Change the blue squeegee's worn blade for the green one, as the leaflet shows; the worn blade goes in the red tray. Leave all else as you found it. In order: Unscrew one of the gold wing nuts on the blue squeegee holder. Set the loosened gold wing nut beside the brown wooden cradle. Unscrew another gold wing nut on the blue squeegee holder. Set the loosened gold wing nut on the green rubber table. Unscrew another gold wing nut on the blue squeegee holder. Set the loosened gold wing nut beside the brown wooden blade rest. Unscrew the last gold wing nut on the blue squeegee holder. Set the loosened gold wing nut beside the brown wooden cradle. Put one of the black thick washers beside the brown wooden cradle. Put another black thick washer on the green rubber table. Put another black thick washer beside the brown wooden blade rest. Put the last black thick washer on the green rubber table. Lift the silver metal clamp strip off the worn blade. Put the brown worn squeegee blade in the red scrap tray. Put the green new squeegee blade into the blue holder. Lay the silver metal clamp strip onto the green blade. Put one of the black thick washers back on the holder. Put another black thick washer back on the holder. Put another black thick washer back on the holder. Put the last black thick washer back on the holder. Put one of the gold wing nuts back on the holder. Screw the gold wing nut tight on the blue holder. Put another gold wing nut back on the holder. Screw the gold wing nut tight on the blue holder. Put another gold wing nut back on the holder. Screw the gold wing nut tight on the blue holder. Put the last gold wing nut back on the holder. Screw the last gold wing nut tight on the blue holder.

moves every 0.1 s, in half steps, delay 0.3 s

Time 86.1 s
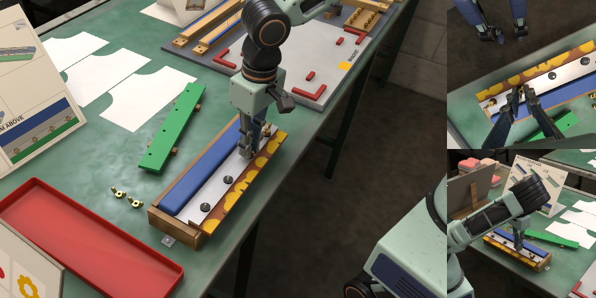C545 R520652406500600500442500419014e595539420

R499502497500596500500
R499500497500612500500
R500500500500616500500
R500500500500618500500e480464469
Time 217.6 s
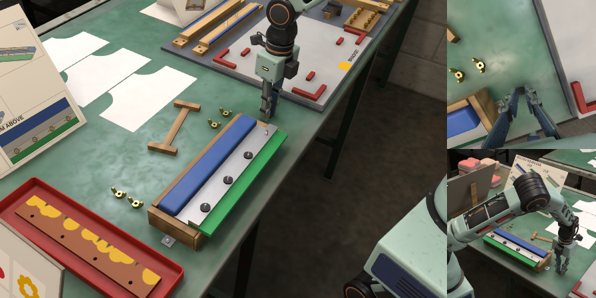C545 R537670458500600501564499577018e589541420

R500498500
R500488500
R500466500
R499442497
R498416489
R495400470498502499500e523444457
R490424434498508499500
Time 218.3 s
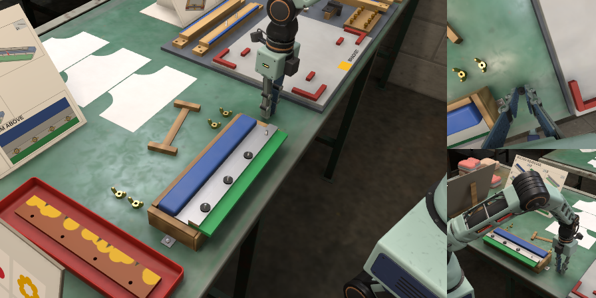C545 R536666458500600501564499577018e590539419

R484460399498512499500
R479488382498512499500
R481498385498512499500
R486506411498510499500
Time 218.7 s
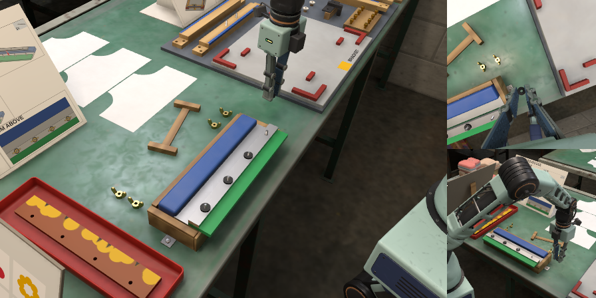C545 R535648451500600501566499575018e594527410

R490510438498506499500
R495512468
R499512491
R500508500
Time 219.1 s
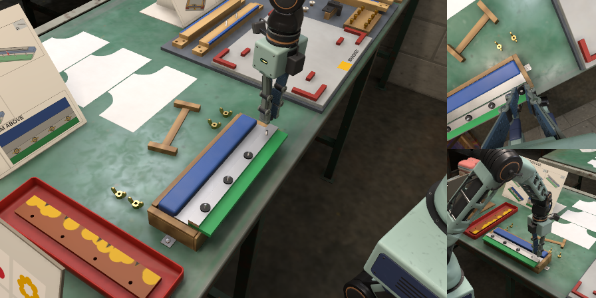C545 R532647429500600501572499570018e589518398

hold
hold
hold
hold
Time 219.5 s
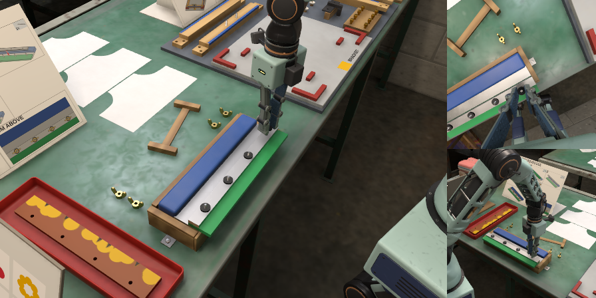C545 R531649423500600500573500569018e588518398

R499502502
R500506500
R500510500
R500510500
R500510500
R500510500
